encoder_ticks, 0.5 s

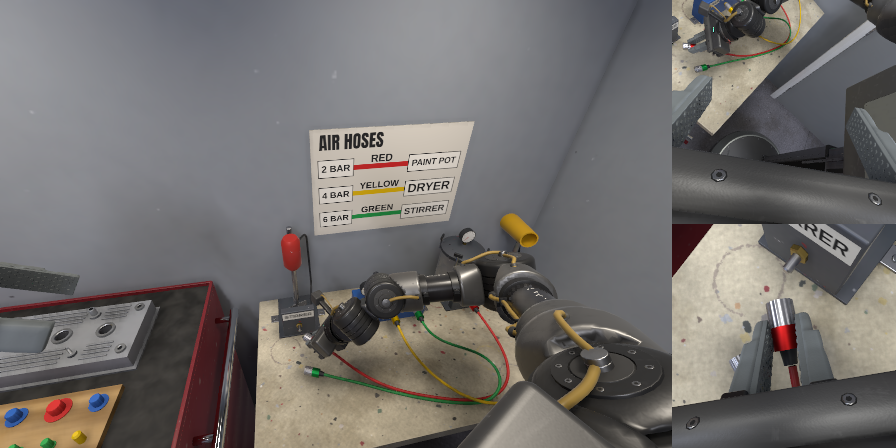R joints 47 53 -75 111 -36 -43 -89, 528 -268 67, 56 19 -81, 40 -92 6, 19. L joints 93 37 -50 118 -65 34 -63, 408 56 535, -18 -81 -56, -94 -2 34, 110. Torso joints 871. Base. Camera 123 -51 736, 68 -48 -56, -58 -82 0
2578,2650,1196,3315,1638,1554,1030,19,3108,2471,1477,3387,1304,2436,1330,110,871,0,0,2048

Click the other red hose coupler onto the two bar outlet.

2538,2714,1230,3409,1499,1374,1444,0,3109,2471,1477,3387,1304,2435,1331,110,871,0,0,2048
